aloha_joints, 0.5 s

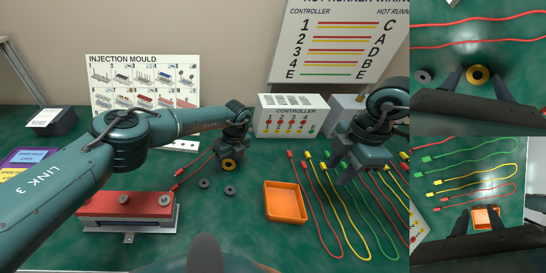R joints 105 70 -111 115 -88 82 -46, 399 -323 142, 0 -1 -100, -100 1 0, 40. L joints 79 -14 -106 39 -87 74 -97, 529 -81 15, 1 1 -100, 49 -87 0, 68. Torso joints 374. Base. Head 0 43. Camera 112 0 528, 73 0 -68, 0 -100 0
[1.378, -0.241, -1.847, 0.677, -1.527, 1.285, -1.692, 0.62, 1.835, 1.218, -1.945, 2.004, -1.543, 1.425, -0.796, 0.37, 0.374, 0.000, 0.000, 0.000, 0.000, 0.749]

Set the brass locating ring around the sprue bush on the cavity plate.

[1.378, -0.241, -1.847, 0.677, -1.527, 1.285, -1.692, 0.36, 1.835, 1.218, -1.945, 2.004, -1.543, 1.425, -0.796, 0.37, 0.374, 0.000, 0.000, 0.000, 0.001, 0.749]
